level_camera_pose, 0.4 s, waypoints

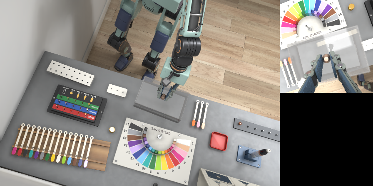R 214 997 394, -9 97 -24, -94 -1 34, 20. Base. Camera 1161, 11 92 37, 99 -11 0
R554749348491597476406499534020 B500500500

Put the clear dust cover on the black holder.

R512750348491597476405499531000
